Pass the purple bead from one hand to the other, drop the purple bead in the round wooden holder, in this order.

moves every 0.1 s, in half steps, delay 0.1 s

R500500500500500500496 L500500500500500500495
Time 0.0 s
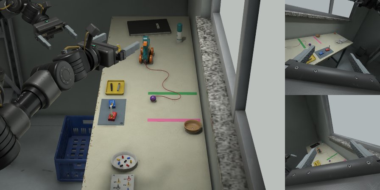C535 R484666554557509582582494443110e419665440 L422722656565523427425501434110e318727704

R503514505498500502500 L505506497502496502500
R510536512495502505490 L512516492503490507487
R520562524492504509500 L523528488504482511500
R529584532488504512494 L532538484506476513490
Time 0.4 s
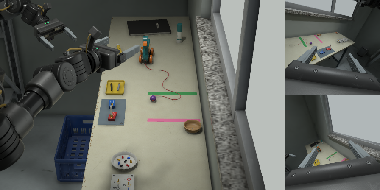C535 R485671556557512581582495443100e421665441 L423724655568526431429499430097e318728703

R531596538485504514500 L535544478507472516500
R528598546485506514494 L535548478509470518491
R523596553486506512500 L534550480509470518500
R520592559488504512494 L534552480509470518491
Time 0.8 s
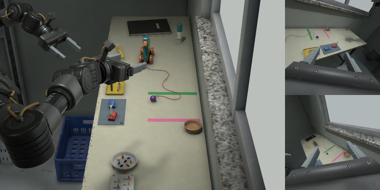C535 R491691565558526577580497440088e437668448 L431734650576538448445496417078e322731700

R518588564488504512500 L534554480509470518500
R518586566488506512495 L532556480509470518491
R515586570488506512500 L532560480509470518500
R515582572488504512495 L532560480509470518494
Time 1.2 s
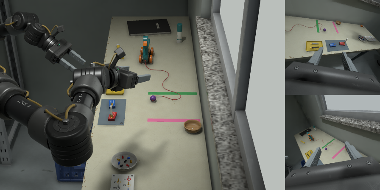C535 R496710579558538572578498438077e456681462 L438746646580551468465496406060e331735694

R513580574488504512500 L528556481509472516500
R513578574488504510494 L523548484508476514496
R512580576488504510500e542554600 L519540487506480511500
R511580573488506512495e534548600 L514530490504484509500
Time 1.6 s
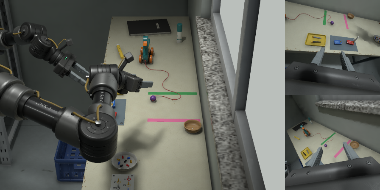C535 R499726593556547568577499436066e470697483 L444756642578561485482498402050e341738687

R510578575488506512500e528548601 L509518494503490505500
R511578573488504510495 L502506498502496502500
R512578576488504510500 L500502500
R513578574488504510496
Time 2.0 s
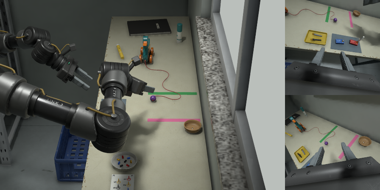C535 R502745611554559560575500434056e476708504 L446761641576564493490500400050e345739683

R511574569488504510500
R509566561490504508500
R507552548493504507500
R506540536495502505500
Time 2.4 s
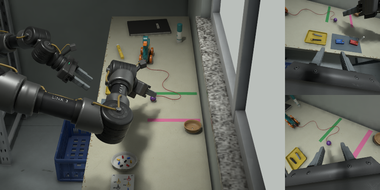C535 R504761626551567554573500432052e477716522 L446761641576564492490500400050e345739683

R504522523497502504500
R502508509500500502497
R502500500500500500500
hold
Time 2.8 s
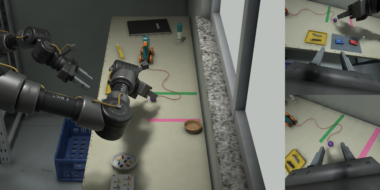C535 R505765630550569552572500431052e476718529 L446761641576564492490500400050e345739683

R498500500
hold
hold
R500502502
R498510510
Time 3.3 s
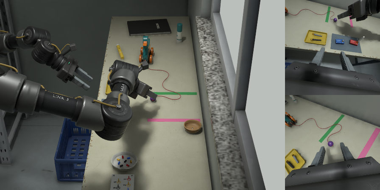C535 R505765630550569552572500431049e476718529 L446761641576564492490500400050e345739683

R496520522
R503532527
R514538525500500500497
R517534519
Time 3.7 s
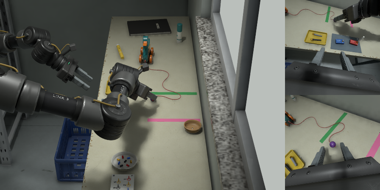C535 R506770634550570552572500431049e475720532 L446761641576564492490500400050e345739683

R515528515
R510520512
R506514509
R504508503
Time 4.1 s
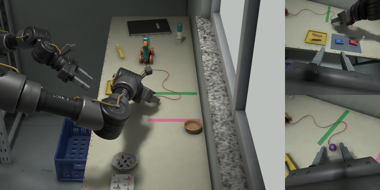C535 R508775637549570552572500431046e474723536 L446761641576564492490500400050e345739683

hold
hold
R500500500500500500473
hold
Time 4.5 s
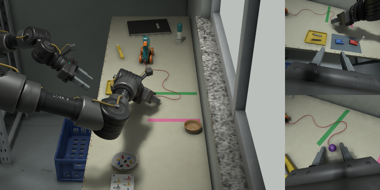C535 R509777638550569552572500431046e474723536 L446761641576564492490500400050e345739683

hold
hold
hold
hold
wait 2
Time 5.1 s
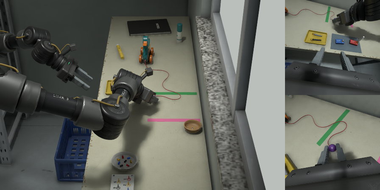C535 R509777638550570552572500431024e474723536 L446761641576564492490500400050e345739683

R496486499
R490474500
R476470500498490502500
R462474499495478503500
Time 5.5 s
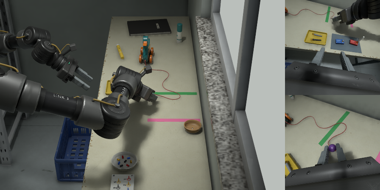C535 R507773638549570552573500432024e474722536 L446761641576564492490500400050e345739683

R455482500493472505500
R453494501493470505500
R453504501491468504500
R455510500493470505500
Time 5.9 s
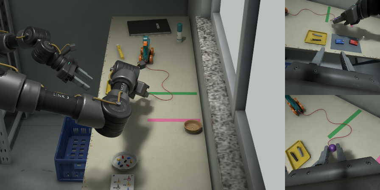C535 R498771638536573558585499448024e475719534 L446761641576564492490500400050e345739683

R465518500495480505500
R476526498497488504500
R486524499
R494518499
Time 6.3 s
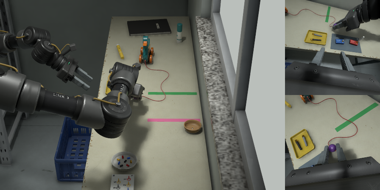C535 R491774638526576559592500460024e475720534 L446761641576564492490500400050e345739683

R496510499
hold
hold
hold
R500498500498500500515
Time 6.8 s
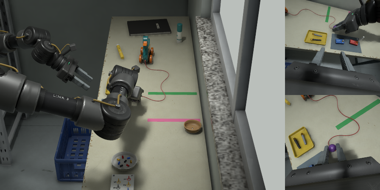C535 R490777638525576560592500460024e475721533 L446761641576564492490500400050e345739683

hold
R500500502500500500500
hold
R500500500
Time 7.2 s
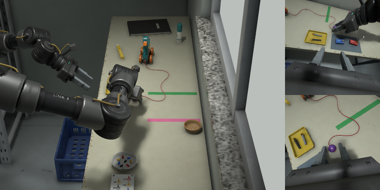C535 R490777638525577559592500460039e475721534 L446761641576564492490500400050e345739683

hold
R499492496
R496480489
R492462478500500500508
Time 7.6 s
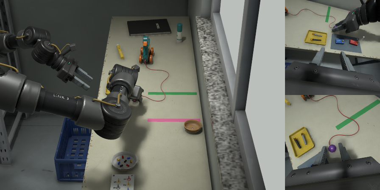C535 R490776637525577559592500460039e475721533 L446761641576564492490500400050e345739683

R486446467
R478436453500498498511 L509500498
R470434442501494496500 L527502497
R466436431501492496500 L552506495
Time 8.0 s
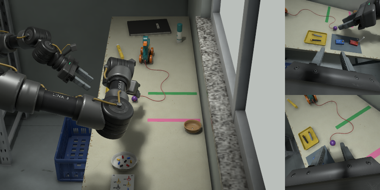C535 R486764629526576560592499461050e477715527 L447761641576564492490500400050e346738683

R463440424503492496500 L572510493
R462442422503490496500 L585512492
R462444422501488496500 L589512492
R463450428501490496500 L581510493
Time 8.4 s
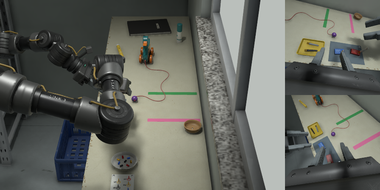C535 R479752615525574562594497466050e478707512 L461763639576565492490500400050e355736677

R465456435501492496500 L570510495
R471462448500492498500 L558508497
R479470461500494498500 L545504496
R484482475 L529504497
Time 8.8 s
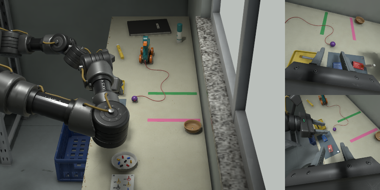C535 R472742600523573565596494473050e477700499 L478765638576564492490500400050e365730669

R492492488500498500500 L512502500
hold
hold
hold
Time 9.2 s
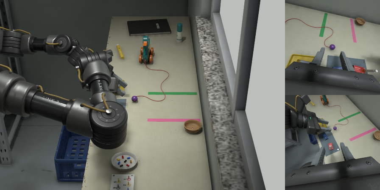C535 R470740597523573565596493474050e476698496 L481766638576564492490500400050e368729667

L510510500
L523522498502500500497
L531532498
L533534496
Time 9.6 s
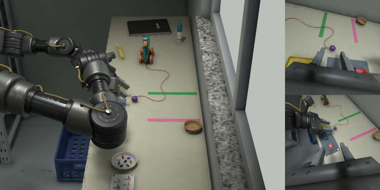C535 R470740598522573565596493474050e476698496 L484769637576564493490500400050e370728665

L529532497
L523524496500498498500
L517518497
L510512500
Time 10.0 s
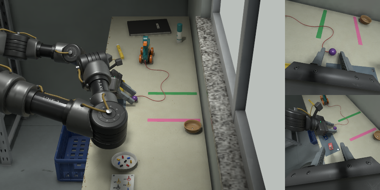C535 R470740598522573565596493474050e476698496 L490775636576564493491501400047e374727657

L504506501
L500502500
hold
L500500500500500500473
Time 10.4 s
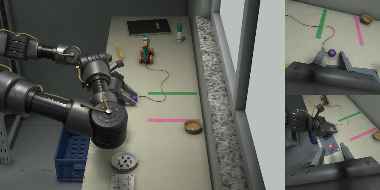C535 R470740598522573565596493474050e476698496 L491776636577564493491501400047e376726655

R500500500
hold
hold
hold
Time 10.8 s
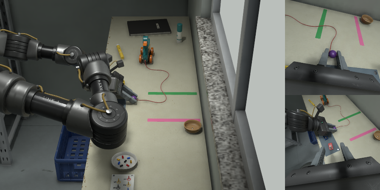C535 R470740598522573565596494474050e476698496 L491777636577564493491501400024e376726655

hold
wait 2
L496484497498500502500
L493466493495502503500
L488446486491502506500e502486513
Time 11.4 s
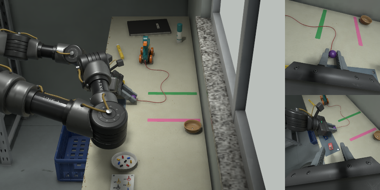C535 R470740598522573565596494474050e476698496 L490774636576565493491500400024e376726656

R500500500500498500500 L482432478484502511500
R499500504501492496500 L475438469477504516500
R499502506503486493500 L471452462472506519500
R498506510506480489500 L469464458470506521500
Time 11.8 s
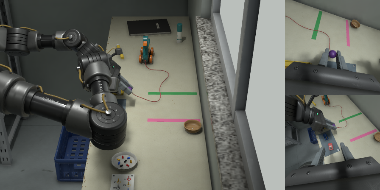C535 R470740598521572566597492478050e476698495 L486762631570569482489486402024e376722658

R498508512507474487500 L469472460467506522500
R495506513507470485500 L469478460467506522500
R495506513507468483500 L469480460468506520500
R497506514507468483500e490506476 L467482459468506520500
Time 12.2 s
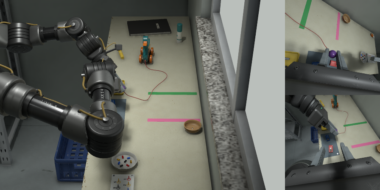C535 R470742600516568572599484494050e473701491 L480757623559573466489465407024e379717657

R497506514509470483500e491502482 L467482459468508520500
R496506511509474485500 L472484462472506519500e513470494
R496506509507478487500 L475486469477504516500e513472498
R497504507504482491500 L480488478481504513500e508476501
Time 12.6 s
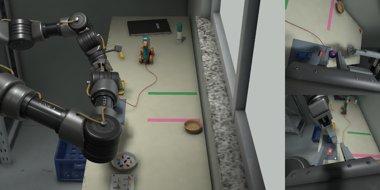C535 R469743603506562579594471516050e472702487 L473753614546571446493442419024e382712655

R497504506503486494500 L485490485486504510500
R499502504501492496500 L491494492491502506500
R500500500500498498500
R500498500
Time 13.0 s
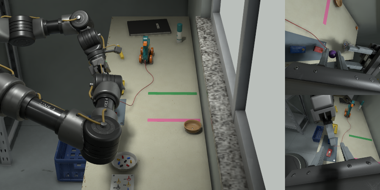C535 R469744604502560580591466523050e471702487 L471751612540568439495435424024e383708655

hold
hold
hold
R499512514500500500497
R500522531
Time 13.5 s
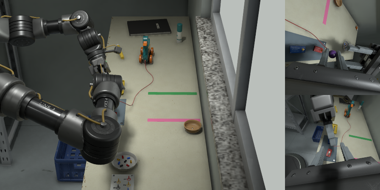C535 R469744604502560580591466523050e471702487 L471751611540568438495435425024e383708655

R501526539
R501526537
R501520529
R499512518
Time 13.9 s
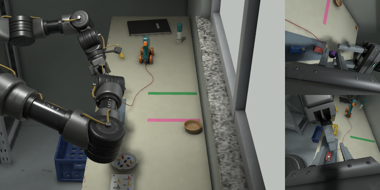C535 R469749612502560580591466523047e473708494 L471751612540568439495435425024e383708655

R499506508
R500502502500500500497
L500500500
R498500500500500500473
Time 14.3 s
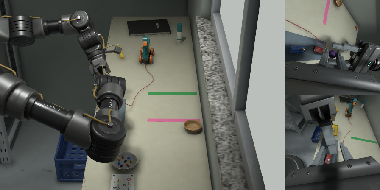C535 R469751614502560580591466523046e473710496 L471751611540568438495435425024e383708655

hold
R500500500
hold
hold
hold
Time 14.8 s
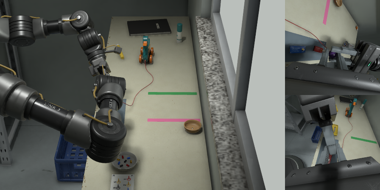C535 R469751614502560580591466523024e473710496 L471751611540568438495435425024e383708655

L500500500500500498518
hold
L498500500500500500500
hold
hold
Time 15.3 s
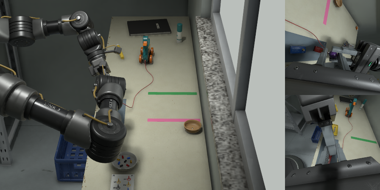C535 R469751614502560580591466523024e473710496 L471751611540568439495435424040e383709655

hold
L497492506
L491482517e492494523
L478468532502498498500e480494551
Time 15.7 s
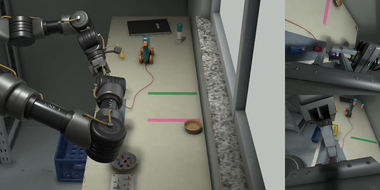C535 R469751614502560580591466523024e473710496 L470751612540568439495435424042e383709656

L463456546507498497500e462496572
R509500498500504502500 L448452549515496495500e454490585
R526502493499512504500 L439456545524492490500e444486591
R549504487501522506500 L438464539527492489500e446478583
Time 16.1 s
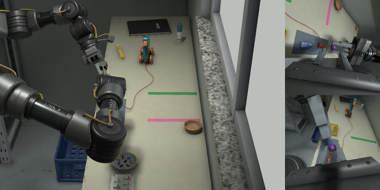C535 R470751614502560580592467522024e473710496 L463742620543570444495439421042e376707670

R567506480500530508500 L445474530524492490500e455472565
R580508476502534513500 L457480524520494492500e466468549
R582508477502536513500 L468486518516496493500e475466536
R582510477500538510500 L479490512509496496500e483472523
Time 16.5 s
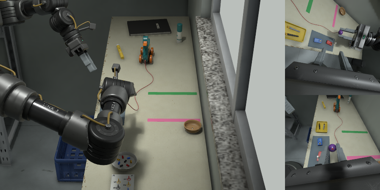C535 R483752610514560578596473503024e472709493 L452736627552575460496455411042e366702685

R582510477500538510500 L491496506504498499500
R582508477502536513500
R582508475502536513500
R582510475500536512500
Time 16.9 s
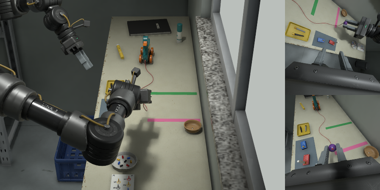C535 R501754605529562573596482477024e472708492 L449735629555576464497459409042e364699688

R582510475500536510500
R580510474500536510500
R580510472500538512500
R582514473500538512500
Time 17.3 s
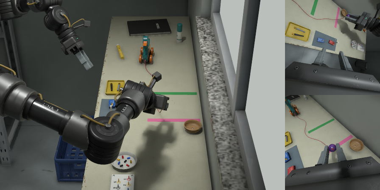C535 R516756600540564565589490455024e473709494 L449735629555576464497459409042e364699688

R586520473500536510500
R584532475500532510500
R573542479501524506500
R558546484499518504500
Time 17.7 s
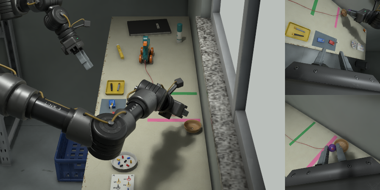C535 R537762593551569552573498431024e474710500 L449735629555576464497459409042e364698688

R541544489500510502500
R525534497500504500500
R513524498
R504516501500500500515
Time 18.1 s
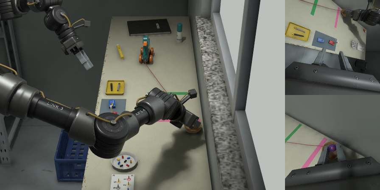C535 R547771590554570547566500425024e475714505 L449735629554576464497459409042e364698688

R500506500500500500507
hold
hold
hold
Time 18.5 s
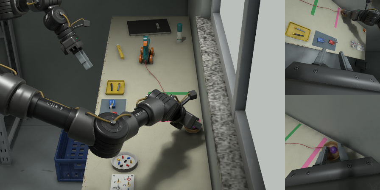C535 R547772591554569548566500425030e475715506 L449735629555576464497459409042e364699688

hold
hold
L502500500
hold
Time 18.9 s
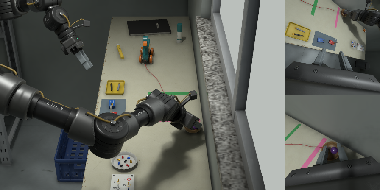C535 R547772591554569548566500425030e475715506 L449735629555576464496459409042e364699688

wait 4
L502500498
hold
hold
hold
R499492494
R496476489498502500507
R487452483
